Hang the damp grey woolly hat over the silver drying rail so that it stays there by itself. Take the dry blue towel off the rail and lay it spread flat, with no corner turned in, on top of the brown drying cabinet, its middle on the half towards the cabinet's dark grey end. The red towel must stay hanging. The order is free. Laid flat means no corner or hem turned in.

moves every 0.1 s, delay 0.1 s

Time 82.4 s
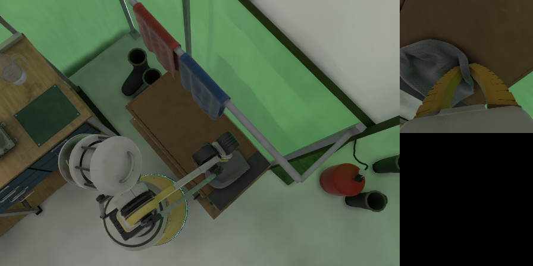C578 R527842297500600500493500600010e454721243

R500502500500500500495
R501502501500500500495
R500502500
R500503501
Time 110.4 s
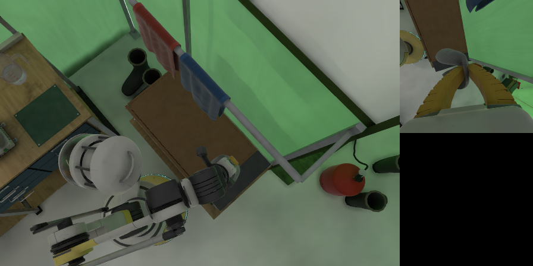C578 R524736273532591528568458560004e410718217

hold
hold
hold
hold
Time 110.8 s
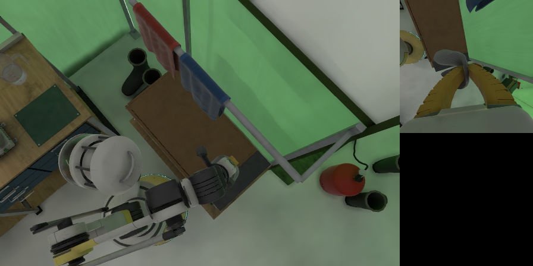C578 R524736273532591528568458560004e410718217

hold
hold
hold
hold
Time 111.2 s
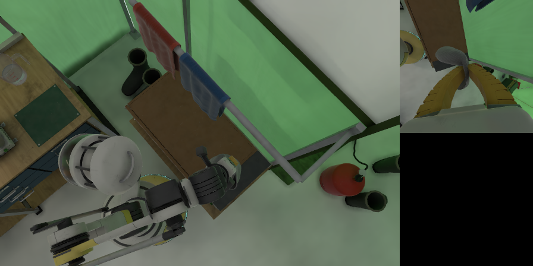C578 R524736273532591528568458560004e410718217

hold
hold
hold
hold
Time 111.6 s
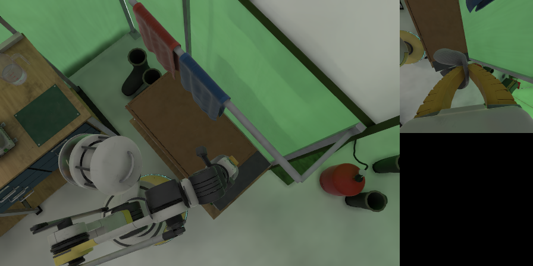C578 R524736273532591528568458560004e410718217

hold
hold
hold
hold
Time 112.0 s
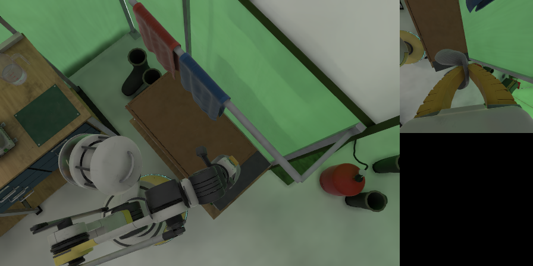C578 R524736273532591528568458560004e410718217

hold
hold
hold
hold
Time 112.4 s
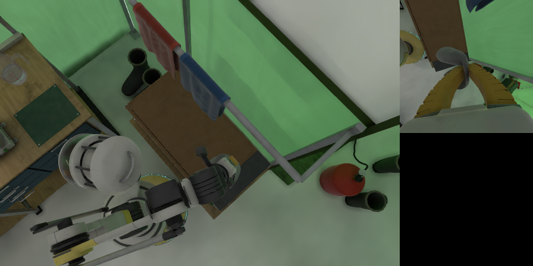C578 R524736273532591528568458560004e410718217

hold
hold
hold
hold
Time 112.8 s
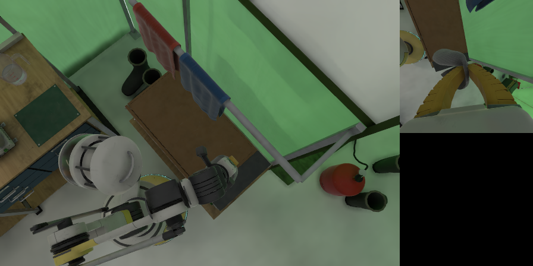C578 R524736273532591528568458560004e410718217

hold
hold
hold
hold
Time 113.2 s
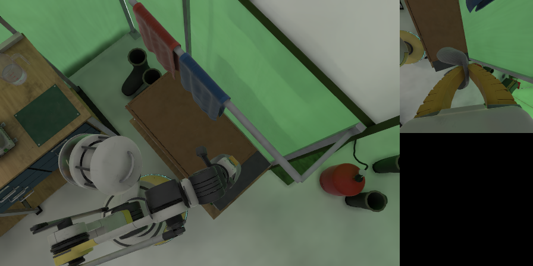C578 R524736273532591528568458560004e410718217

hold
hold
hold
hold
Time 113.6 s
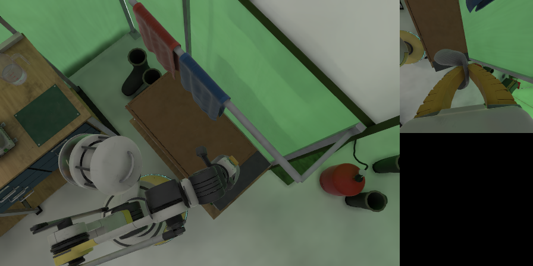C578 R524736273532591528568458560004e410718217

R500494500503500499500
R500486500506499497500
R500473500510499493500
R500461501515499489500
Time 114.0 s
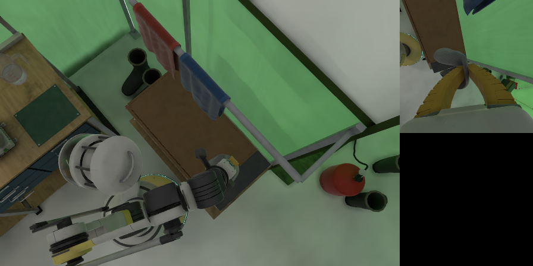C578 R524733273534588533566453558004e409719217

R499451500518499484500
R500443500520500480500
R500439500519502478500
R500440500518503478500
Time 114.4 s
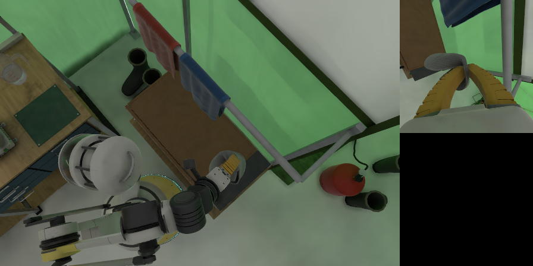C578 R524712273551568553552427545004e401721218

R501439500517503478500
R501440501515502479500
R502439502514502481500
R503439503514501483500
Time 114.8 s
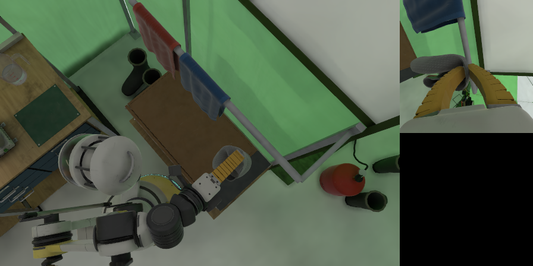C578 R524687273568539562530408526004e395723219

R504440503514501484500
R505441504513500485500
R504441504512500485500
R506443505512500486500
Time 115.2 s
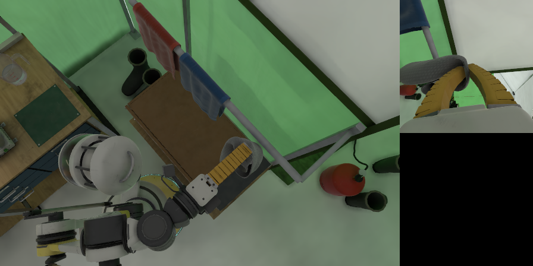C578 R526663275574514566511401509004e398721221

R511451509511500488500
R516462514509500491500
R524474522506499493500
R529485527504499495500
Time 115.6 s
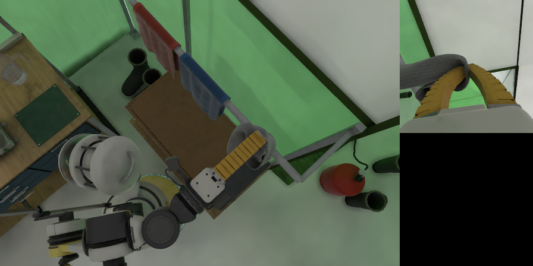C578 R531645279575496566497400497004e407719221

R534493530
R535498532502500499500
R533503530501500500500
R529507527500500500500
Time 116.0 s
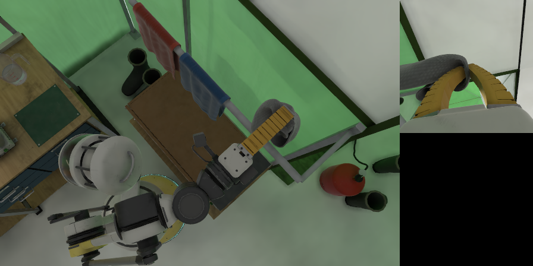C578 R544642291574492567494400494004e421716222

R523516521499500502500
R516527514497501503500
R508538507496500504500
R502544503496500505500
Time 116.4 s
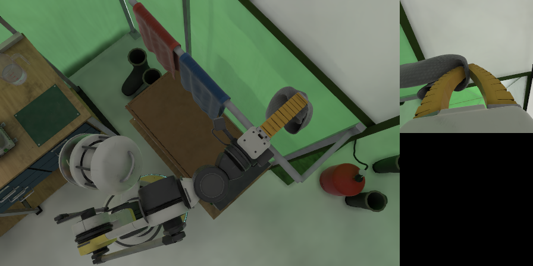C578 R553650299575494566496400497004e426716224

R501548501495500506500
R500548501494500507500
R498545498495500506500
R495540495496500505500
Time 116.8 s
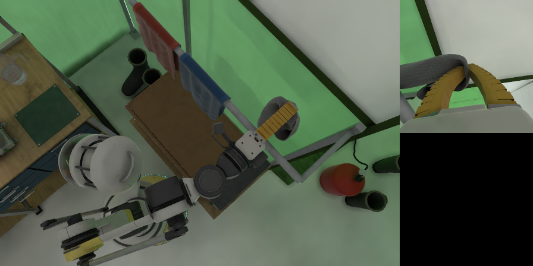C578 R553670299575503566503400502004e417717220

R490533491496500505500
R486526488496500505500
R484521485
R482518484
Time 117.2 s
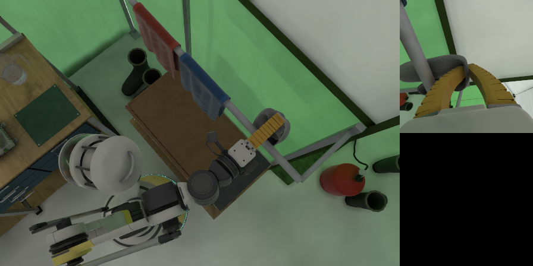C578 R549683295574510566508401507004e409719217

R481515484501500500500
R482513484502500498500
R482512484505500495500
R483511484507500492500
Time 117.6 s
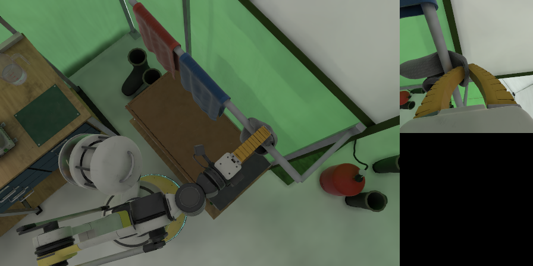C578 R541689289574508567506400505004e397722214

R484511486508500491500
R487511488509500490500
R490512492510500489500
R492514493510499488500
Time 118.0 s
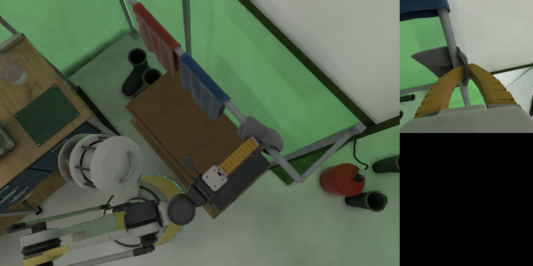C578 R535694283574489566492401493004e385728213

R494514495511499487500
R496514496511500487500
R496513496511501488500
R497511496510501490500
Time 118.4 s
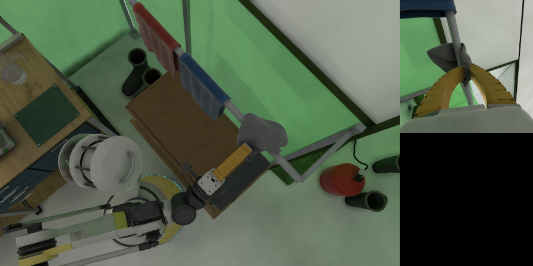C578 R533700281569466563474406477004e381731212

R498508497507501493500
R499505499505501496500
R499503499502501498500
R499501500
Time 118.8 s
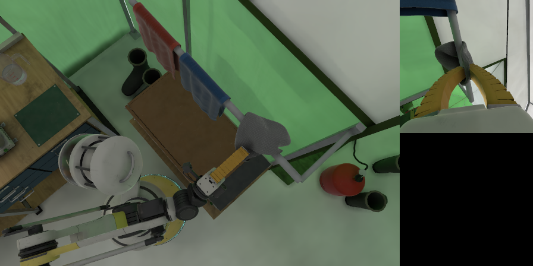C578 R532703280566453558465412469004e382730211

R500500500
hold
hold
hold
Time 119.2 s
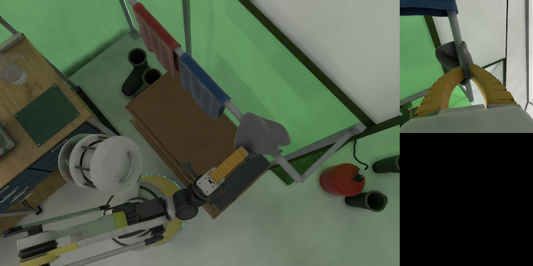C578 R532703280566453558465412469004e382730211

hold
hold
hold
hold
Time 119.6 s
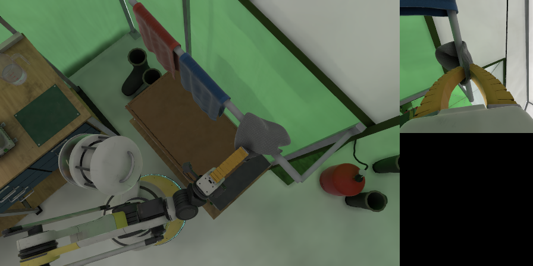C578 R532703280567453558465412469004e382730211

hold
hold
hold
hold
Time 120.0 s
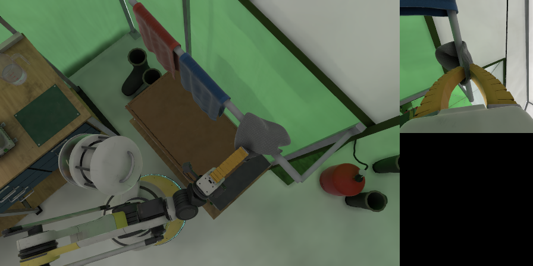C578 R532703280567453558465412469004e382730211

hold
hold
hold
hold
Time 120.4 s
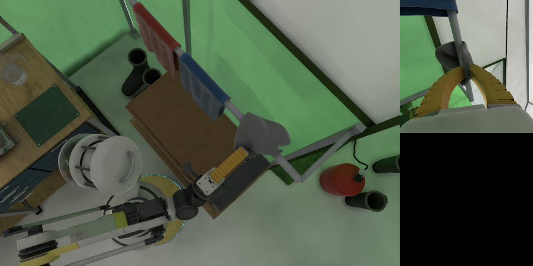C578 R532703280567453558465412469004e382730211

hold
hold
hold
R498501499501499499500
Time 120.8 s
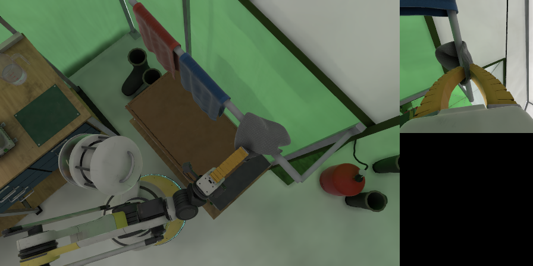C578 R532703280567453558465412469004e382730211

R496502497
R495502495501500499500
R494502495501500498500
R494502495502500498500
